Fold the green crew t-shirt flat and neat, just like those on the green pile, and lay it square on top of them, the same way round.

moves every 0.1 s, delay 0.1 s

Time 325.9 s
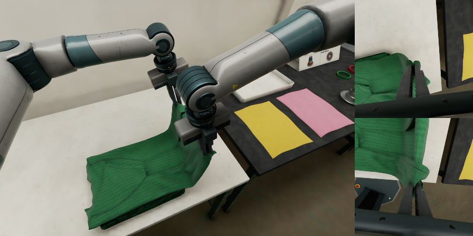C548 R519624319519598507591480537008e579527329 L496624373518598508591480537007e401558332 E500548

B479557500
B478560500
B479560500
B480556500
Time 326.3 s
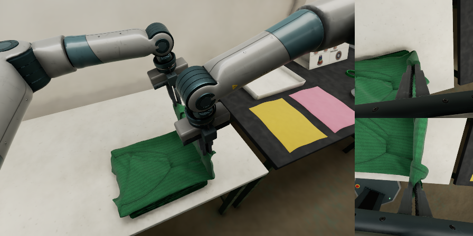C548 R520624319519598507591479537008e581527329 L498624373519598508590479537007e404558333 E500548

B482550500
B484543500
B488533500
R503500499 B492521500
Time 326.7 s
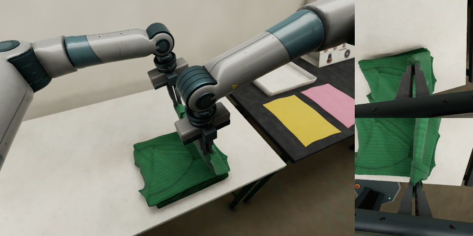C548 R520624319520598507591479537008e584527330 L498624374519598508590479537007e407558334 E500548

hold
hold
hold
hold
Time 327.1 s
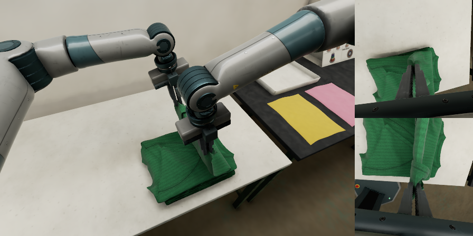C548 R520624319519598507591479537008e585527330 L498624374519598508590479537007e408558334 E500548

hold
hold
hold
hold
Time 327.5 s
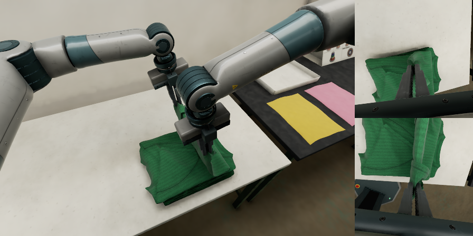C548 R520624319519598507591479537008e584527330 L498624373519598508590479537007e407558334 E500548

hold
hold
hold
hold
